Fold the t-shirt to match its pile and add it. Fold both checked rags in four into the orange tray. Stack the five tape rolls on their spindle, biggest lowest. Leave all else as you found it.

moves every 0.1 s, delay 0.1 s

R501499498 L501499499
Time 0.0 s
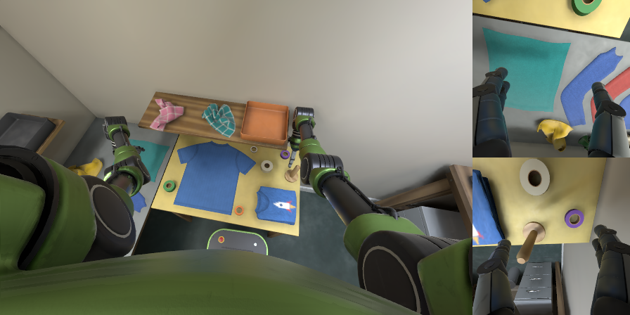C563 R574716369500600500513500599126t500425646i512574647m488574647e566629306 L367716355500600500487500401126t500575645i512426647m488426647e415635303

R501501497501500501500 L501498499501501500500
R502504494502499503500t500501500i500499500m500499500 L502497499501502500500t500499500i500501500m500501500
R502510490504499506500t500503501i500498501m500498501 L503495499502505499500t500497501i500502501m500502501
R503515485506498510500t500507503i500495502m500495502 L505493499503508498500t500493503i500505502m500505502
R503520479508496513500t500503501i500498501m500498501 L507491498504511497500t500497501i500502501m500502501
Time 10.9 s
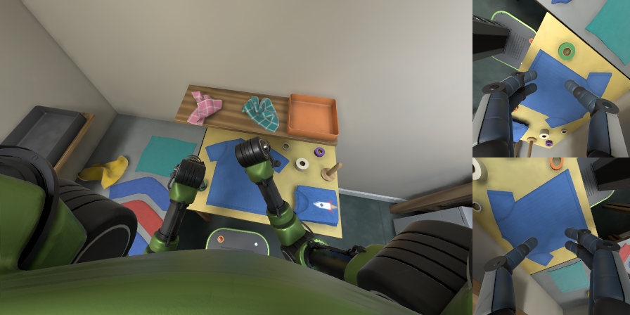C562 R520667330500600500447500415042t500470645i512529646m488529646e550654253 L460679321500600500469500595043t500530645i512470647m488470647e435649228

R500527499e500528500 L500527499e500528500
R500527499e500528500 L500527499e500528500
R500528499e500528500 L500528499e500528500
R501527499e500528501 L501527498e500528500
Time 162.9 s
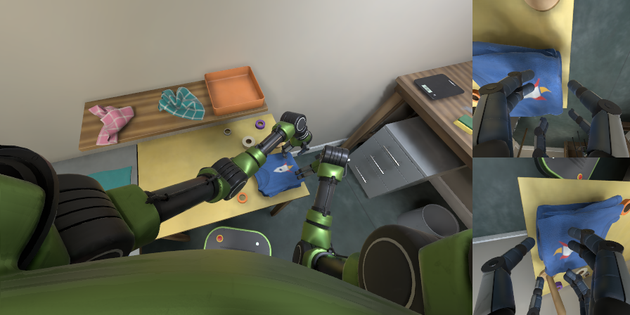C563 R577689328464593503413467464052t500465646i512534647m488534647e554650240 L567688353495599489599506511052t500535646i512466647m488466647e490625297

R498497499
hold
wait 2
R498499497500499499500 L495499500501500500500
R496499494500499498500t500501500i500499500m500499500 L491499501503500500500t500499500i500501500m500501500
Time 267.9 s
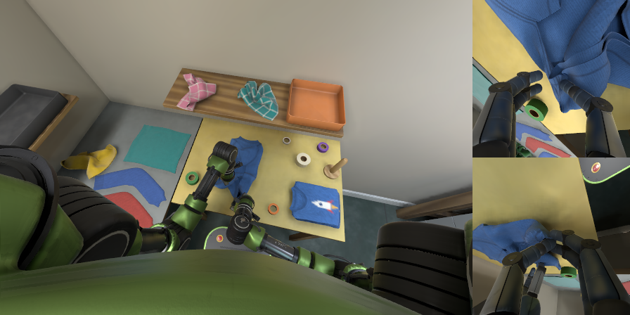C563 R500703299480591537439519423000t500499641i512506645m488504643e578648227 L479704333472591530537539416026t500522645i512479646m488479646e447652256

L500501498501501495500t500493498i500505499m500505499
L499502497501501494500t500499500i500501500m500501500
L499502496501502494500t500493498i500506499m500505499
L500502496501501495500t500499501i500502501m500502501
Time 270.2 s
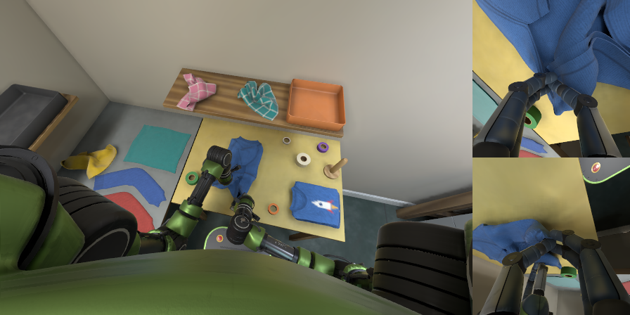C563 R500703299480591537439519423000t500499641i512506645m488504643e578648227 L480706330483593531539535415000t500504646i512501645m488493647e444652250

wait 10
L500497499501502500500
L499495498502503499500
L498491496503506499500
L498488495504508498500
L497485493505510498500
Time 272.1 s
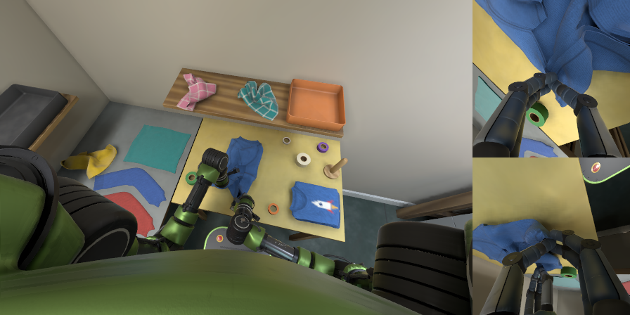C563 R500703299480591537439519423000t500499641i512506645m488504643e578648227 L479699328492591541525542413000t500504645i512501645m488493647e440651243

L493491491504516499500
L493492491504514499500
L493493492503512500500
L495494494503510500500
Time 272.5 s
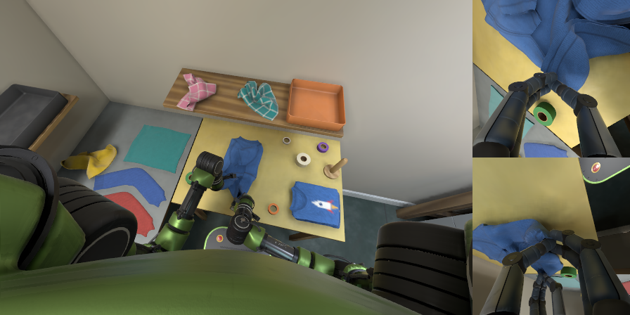C563 R500703299480591537439519423000t500499641i512506645m488504643e578648227 L477696325501589546511545411000t500503645i512501645m488493648e438650237

L496496495502507500500
hold
hold
hold
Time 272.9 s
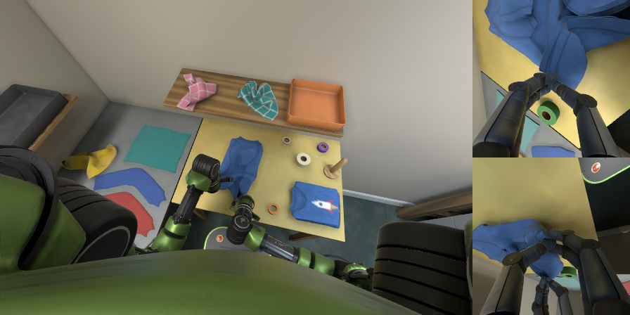C563 R500703299480591537439519423000t500499641i512506645m488504643e578648227 L476695324505588547504547412000t500503645i512500645m488493648e437650235

hold
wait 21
L498500498500503500500
L497499497501506500500
R500500498 L494499494501510501500
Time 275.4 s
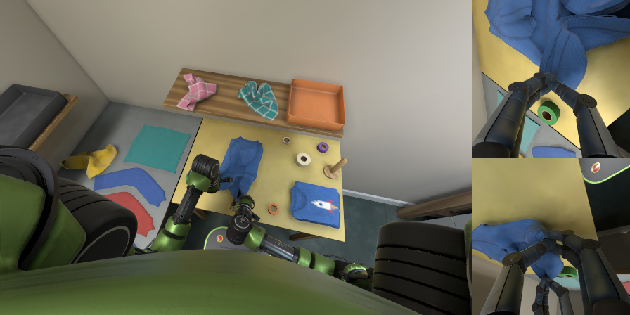C563 R500703299480591537439519423000t500499641i512506645m488504643e578648227 L475695324506588547502547412000t500503645i512500645m488493648e437650235

R501499497 L492498492501513501500
R502500496 L489498490502518502500
R502500496 L487498489502521502500
R502500495 L486499487502523503500
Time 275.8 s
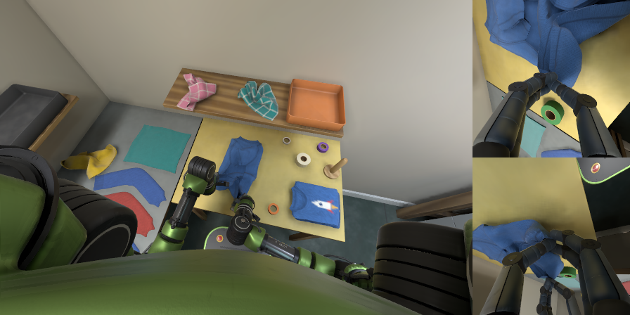C563 R501703298480591537439519423000t500499641i512506645m488504643e578648227 L472695321513587547485549414000t500503645i512500645m488493648e436649230

R502500495 L485500487502524503500
R502500495 L485500486502524503500
R502500495499499499500 L485500487502524504500
R502500495498498498500 L485500487502524504500
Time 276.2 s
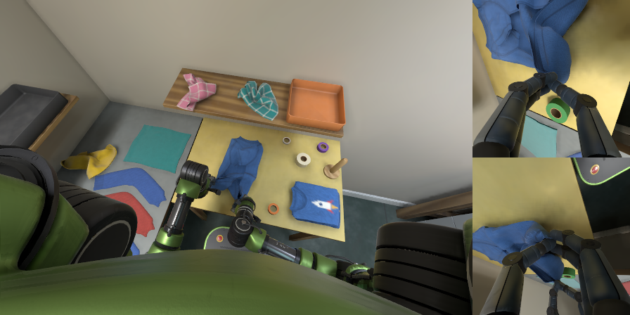C563 R501704297481591537439519423000t500499641i512506645m488504643e580648227 L468695317523587544462550422000t500503645i512500645m488493648e436647224

R502500494498497496500 L485501487502524505500
R502500494497496495500 L485503487502524506500
R502501494497496495500 L485504487502523507500
R502501494497495495500 L485505488502523507500
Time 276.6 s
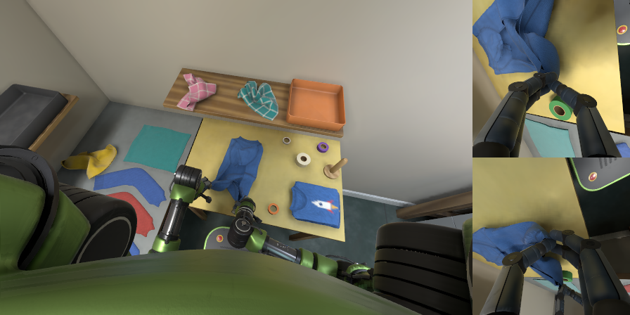C563 R502704295484593533444519420000t500499641i512506645m488504643e580648227 L463696312530587538437548439000t500503645i512500645m488493648e437645219

R503502493497495495500 L486505488502523507500
R503502493497495494500 L487506489502524506500
R503502493497496494500 L488506489502524507500
R502502494498496494500 L489506490502523508500
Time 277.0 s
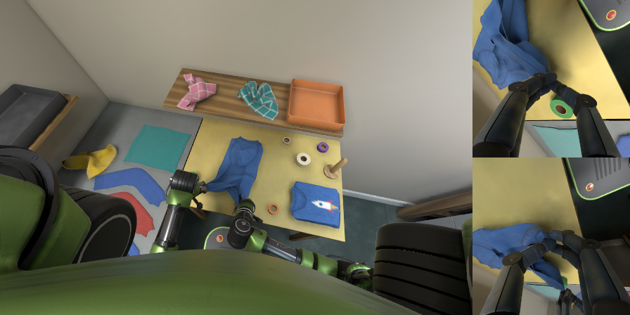C563 R503704293488595530449520416000t500499641i512506645m488504643e580648227 L459697309533589533422545456000t500502645i512500645m488493648e437643214

R502502494499496495500 L490506490501522510500
R502503495499495495500 L491506491501522511500
R502503494500495495500 L492506492501522511500
R502503494500495495500 L493506492501522511500
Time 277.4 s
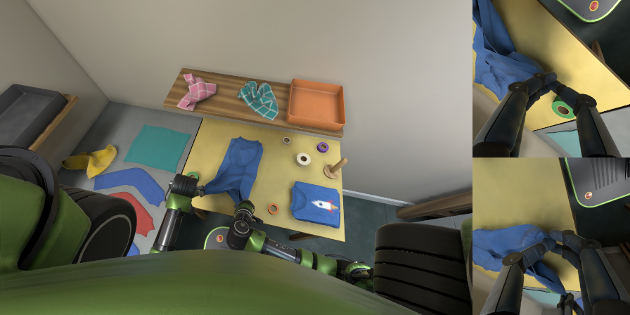C563 R504706291492596528455522413000t500499641i512506645m488504643e580648228 L456700306530592525408535481000t500501644i512500646m488494647e436642212

R502504494500496495500 L494506492501521511500
R501504495500496496500 L495506493501519510500t500481488
R501504496500497496500 L496505495501517509500
R501502497500497497500 L498504497501514507500
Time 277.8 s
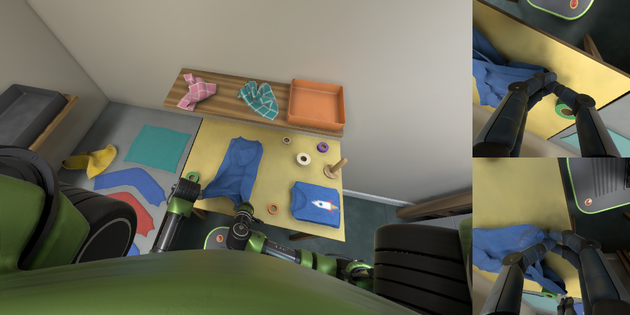C563 R505707289495596528459524412000t500499641i512506645m488504643e580648229 L454701304525595521403525499000t500499644i512500645m488497646e432641211

R501502498 L499503498501510505500
R501501499500499499500
Lt500506502i500496501m500499500
R500500499 L499501499500501501500
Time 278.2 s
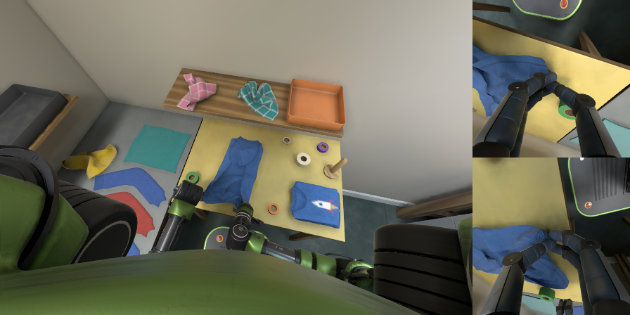C563 R505707289497596528461525411000t500499641i512505645m488504643e580648229 L454702304522596519403521508000t500500644i512499646m488497646e431640210

Lt500506501i500496501m500498500
L500500499t500502500m500500499
Lm500501500
Li500499500m500502499
Lt500501499
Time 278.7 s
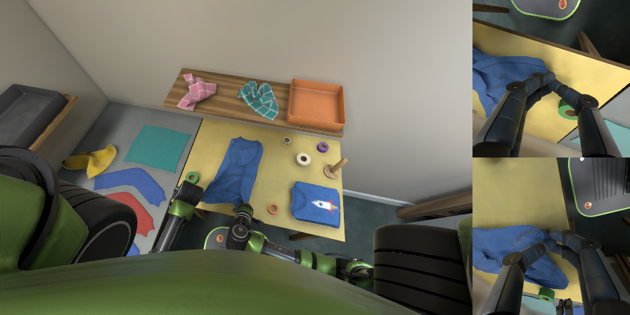C563 R505707289497596528461525411000t500499641i512505645m488504643e580648229 L454702303522596519403521508000t500504644i512498645m488496646e430640210

Lt500501499i500498500
R500500501 L501500501
hold
hold
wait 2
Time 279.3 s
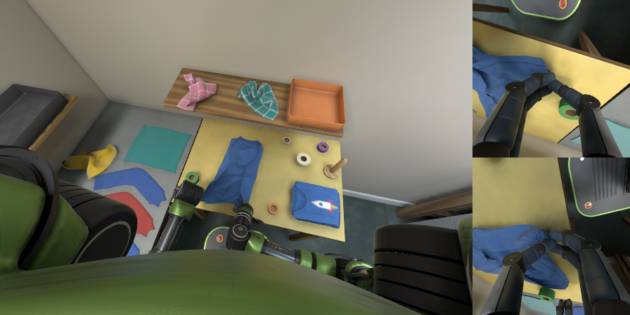C563 R505707289497596528461525411000t500499641i512505645m488504643e580648229 L454702304522596519403521508000t500504643i512498645m488496646e430641211

hold
L501500500499501501500t500501500i500497501
L502500500499502502500t500504501i500495502m500499500
L503500501498503503500t500508501i500491502m500495500
L504500502497504504500t500515502i500484502m500488501
L505499503497505505500t500509501i500491501m500492501
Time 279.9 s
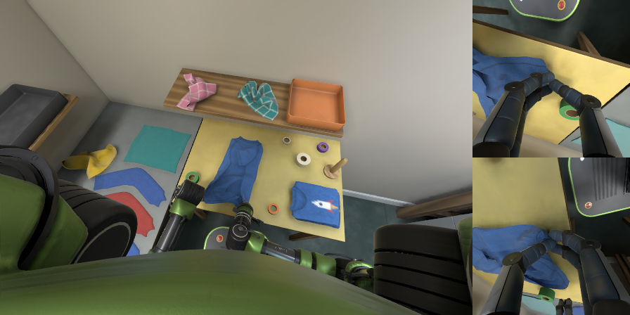C563 R505707289497596528461525411000t500499641i512505645m488504643e580648229 L454703304520596517402519510000t500509644i512493646m488494646e430642213

L505500503497506506500t500511501i500488501m500488501
L505500502496506506500t500505500i500494500m500494500
L505501502496506506500t500508500i500492500m500491500
L505501502496506506500t500504501i500496500m500495500
